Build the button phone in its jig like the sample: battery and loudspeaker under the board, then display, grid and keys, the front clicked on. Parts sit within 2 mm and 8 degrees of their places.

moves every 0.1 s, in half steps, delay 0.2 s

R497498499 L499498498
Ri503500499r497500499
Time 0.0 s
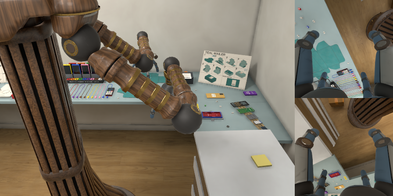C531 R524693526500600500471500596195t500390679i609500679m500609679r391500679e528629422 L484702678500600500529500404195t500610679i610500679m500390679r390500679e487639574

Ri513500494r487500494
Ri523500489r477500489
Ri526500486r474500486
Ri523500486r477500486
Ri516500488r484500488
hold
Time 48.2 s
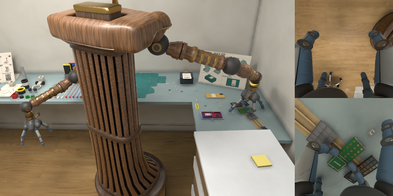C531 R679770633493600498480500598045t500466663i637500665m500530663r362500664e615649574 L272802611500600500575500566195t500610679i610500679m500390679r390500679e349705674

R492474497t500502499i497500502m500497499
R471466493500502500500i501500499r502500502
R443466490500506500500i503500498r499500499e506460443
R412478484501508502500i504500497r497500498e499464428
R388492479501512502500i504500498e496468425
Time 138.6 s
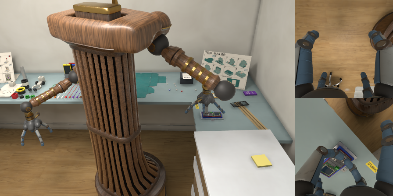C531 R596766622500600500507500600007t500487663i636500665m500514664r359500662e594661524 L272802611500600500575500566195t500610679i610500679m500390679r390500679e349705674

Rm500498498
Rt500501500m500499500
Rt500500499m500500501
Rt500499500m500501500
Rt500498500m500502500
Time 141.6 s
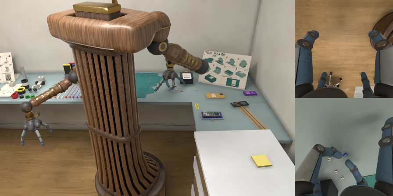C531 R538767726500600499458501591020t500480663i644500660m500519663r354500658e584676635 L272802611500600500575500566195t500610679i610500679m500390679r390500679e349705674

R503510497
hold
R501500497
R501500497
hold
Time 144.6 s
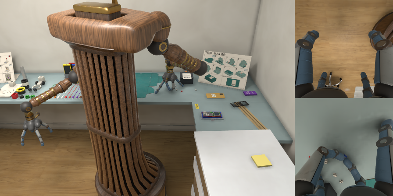C531 R539771726500600500458500591003t500489663i638500664m500511663r365500667e583678635 L272802611500600500575500566195t500610679i610500679m500390679r390500679e349705674

R533462451500514500500e537492455
R551474423500524500500e545502424
R566490401498534501500e544514396
R574498389498544501500e534522378
R574500389498554501500e524524370
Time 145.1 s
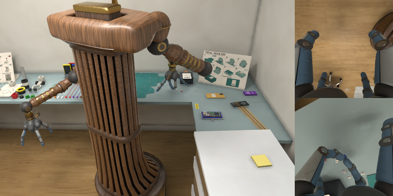C531 R545763716501600501468500595003t500489663i641500662m500511663r362500664e591677624 L272802611500600500575500566195t500610679i610500679m500390679r390500679e349705674

R572500390498564501500e513526370
R571500393498570501500e520502380
R572500394498578501500e512496383
R571500397497586499500e499504383
R570502395497588499500e496496386
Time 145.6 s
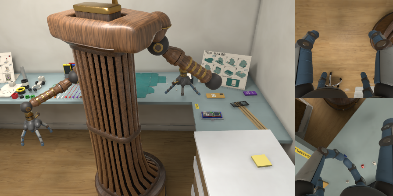C531 R565763687500600501521499598003t500489663i641500662m500511663r362500664e598682588 L272802611500600500575500566195t500610679i610500679m500390679r390500679e349705674

R571500393498588501500e484498385
R573500392498584501500e466510382
R572500390498576501500e455514387
R572500390498566501500e453506392
R574500389499556498500e454498400
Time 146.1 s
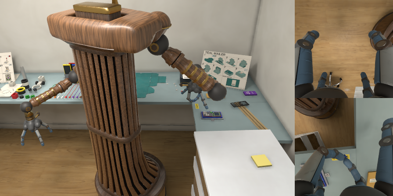C531 R584763658500600501586500550003t500489663i641500662m500511663r362500664e594683555 L272802611500600500575500566195t500610679i610500679m500390679r390500679e349705674

R571500393499546498500e457492412
R569498398497536499500e462486423
R556500419498526501500e481476443
R537502445498518501500e507462462
R520506471e520462480
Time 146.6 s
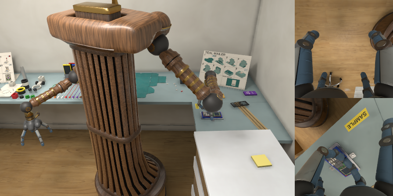C531 R604763629500600501600500502003t500489663i641500662m500511663r362500664e581682528 L272802611500600500575500566195t500610679i610500679m500390679r390500679e349705674

R507512490e519472494
R500514500500500500500e518480501
R500510500e518480501
Re512486501
hold
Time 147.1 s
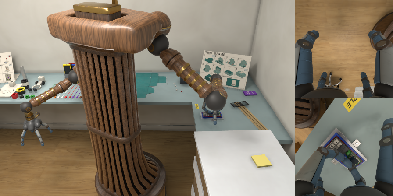C531 R609765621500600500600500494003t500489663i641500662m500511663r362500664e584674522 L272802611500600500575500566195t500610679i610500679m500390679r390500679e349705674

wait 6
R500500500
hold
R499500503
hold
R500500500
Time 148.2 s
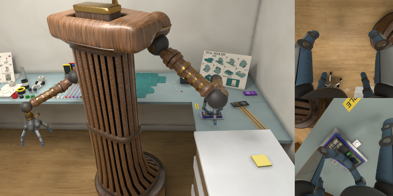C531 R609766621500600500600500494003t500489663i641500662m500511663r362500664e585672522 L272802611500600500575500566195t500610679i610500679m500390679r390500679e349705674

hold
Rm500498500
Rm500499500r499500499
Rt500499500m500500499r499500500
Rm500501499
Rt500498500m500502499r499500499
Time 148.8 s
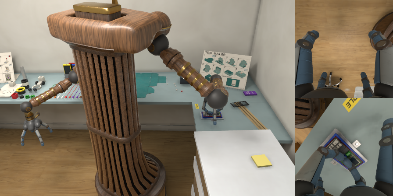C531 R609766621500600500600500494003t500489663i641500662m500511664r363500665e585673523 L272802611500600500575500566195t500610679i610500679m500390679r390500679e349705674

R500498500t500496500i501500499m500504500r498500498
R500494500t500491500i503500497m500509500r495500496
R498488505500498500500t500491500i504500496m500509500r494500495
R497482512500492500500i504500496r494500495
R494484537500478500500m500504501
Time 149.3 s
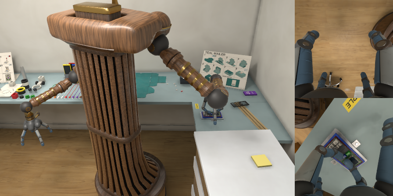C531 R609765621500600500600500494014t500482663i642500661m500516662r360500662e585672523 L272802611500600500575500566195t500610679i610500679m500390679r390500679e349705674

R492492571500460500500i502500498
R487498600500436500500r498500499e567480593
R484498618500416500500e576468615
R485498626500404500500e572464630
R483500630502400499500e562464637
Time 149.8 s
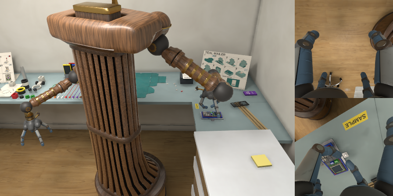C531 R607763639500600500594500533024t500478663i645500657m500522663r354500658e596669535 L272802611500600500575500566195t500610679i610500679m500390679r390500679e349705674

R482498628502398499500e549464638
R483496625502398499500e535466640
R483496625503400501500e522466636
R484498623503402501500e510470633
R484498618502404499500e498474630
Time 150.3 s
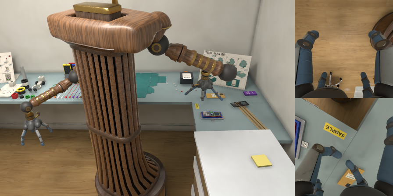C531 R603763675500600499526501596024t500478663i646500657m500522663r355500659e611659573 L272802611500600500575500566195t500610679i610500679m500390679r390500679e349705674

R485498616502406499500e487480626
R484500614502412499500e479484616
R485502611502422499500e469490614
R488510597502436499500e464498598
R492524567502458499500
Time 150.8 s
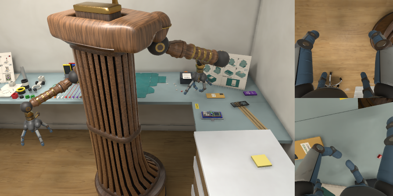C531 R598763708500600499442501581024t500478663i646500657m500522663r355500659e610652610 L272802611500600500575500566195t500610679i610500679m500390679r390500679e349705674

R496530537502476499500
R500528511
R503522497
R502516495
R501508497
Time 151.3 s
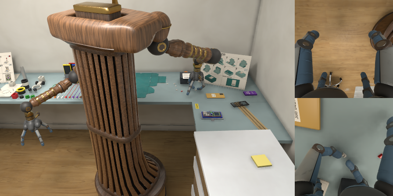C531 R597769722500600499421501561024t500478663i646500657m500522663r355500659e602655628 L272802611500600500575500566195t500610679i610500679m500390679r390500679e349705674

hold
hold
hold
hold
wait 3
R500498496
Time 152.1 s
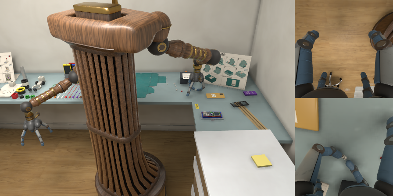C531 R597771722500600500421500561024t500478663i646500657m500522663r355500659e602656628 L272802611500600500575500566195t500610679i610500679m500390679r390500679e349705674

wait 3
Rt500504500m500495500
Rt500505500
Rt500505500m500495500
Rt500505500m500494500
Rt500505500m500495500
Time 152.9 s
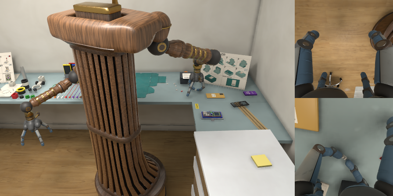C531 R597771721500600499421500561019t500481663i646500657m500519663r355500659e602656627 L272802611500600500575500566195t500610679i610500679m500390679r390500679e349705674

Rt500505500m500494500
Rt500505500m500494499
R501500497t500501499i500500501m500498498
Rt500501498i497500503m500497497r501500501
Ri496500504r503500502
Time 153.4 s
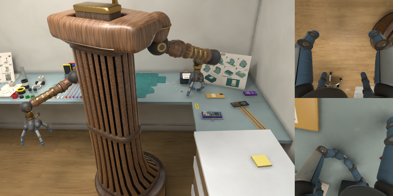C531 R597771721500600500421500561007t500487664i646500657m500513664r355500659e602656627 L272802611500600500575500566195t500610679i610500679m500390679r390500679e349705674

Ri493500506m500498498r503500503
Ri494500505
Rr504500503
R501494497i497500502r503500502
R500484496
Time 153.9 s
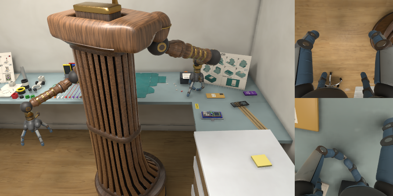C531 R597771721500600499421500561008t500486663i640500662m500513663r358500661e602656627 L272802611500600500575500566195t500610679i610500679m500390679r390500679e349705674

R501472488502496499500r502500502
R503462468500488500500e525472467
R506462439501476502500e536468447
R509476406501464502500i499500500r498500499e542472421
R510494384498450501500e541476404
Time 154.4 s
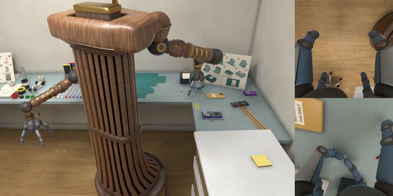C531 R597766718501600500419501558008t500486663i637500665m500513663r361500664e605653623 L272802611500600500575500566195t500610679i610500679m500390679r390500679e349705674

R511498375498436501500e536472403
R509500372498424501500e532464399
R511500371498412501500e527456403
R512500373498404501500e522450412
R511498375498402501500e517446418
